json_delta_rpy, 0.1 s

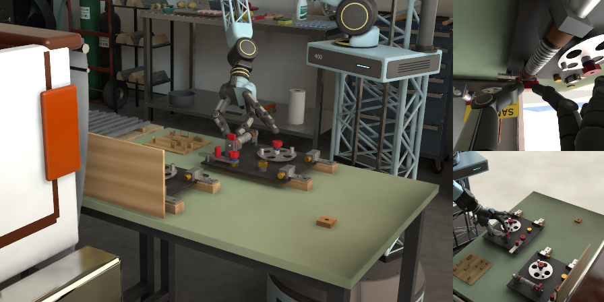R 632 50 103, 50 49 -71, -61 79 11, 15, tips 0 -21 175, 30 124 158, 0 17 177, -30 122 160. Base. Camera 1833 1552 674, -59 -75 -32, -79 61 2

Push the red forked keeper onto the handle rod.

{"arm": {"position": {"x": 2.3, "y": 1.9, "z": 4.0}, "grip": 0.09, "thumb": {"thumb_x": 0.0, "thumb_y": 1.0, "thumb_z": -0.2}}}
